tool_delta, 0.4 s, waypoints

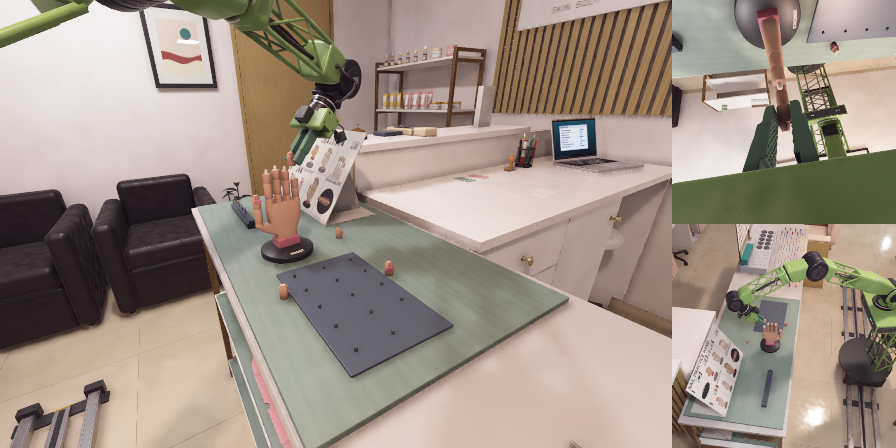R -106 131 711, -47 76 -45, 69 0 -72, 17. Base. Camera 362, -1 37 93, 100 3 0

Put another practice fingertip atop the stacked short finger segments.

R507500504500500500483 B500500500
